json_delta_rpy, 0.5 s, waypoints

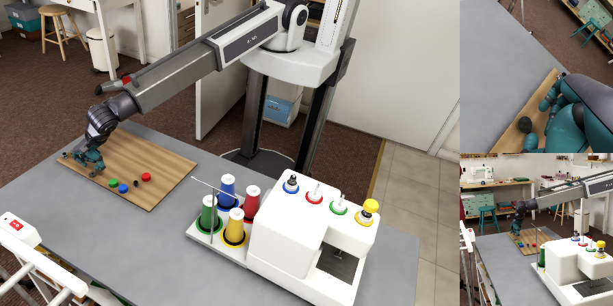R 792 -252 35, -2 15 -99, 20 -97 -15, 17, tips 17 22 104, 17 73 105, 7 36 87, -8 31 78, -18 32 70. Base. Camera 1201 523 798, -65 -39 -65, -56 82 6

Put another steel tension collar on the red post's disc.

{"arm": {"position": {"x": 2.9, "y": -0.1, "z": -29.7}, "grip": 0.19, "thumb": {"thumb_x": 0.6, "thumb_y": -0.3, "thumb_z": 0.1}, "index": {"index_x": 0.5, "index_y": -0.2, "index_z": -0.1}, "middle": {"middle_x": 0.0, "middle_y": 0.2, "middle_z": -0.3}, "ring": {"ring_x": 0.0, "ring_y": -0.2, "ring_z": -0.8}, "little": {"little_x": 0.4, "little_y": 0.4, "little_z": -0.3}}}
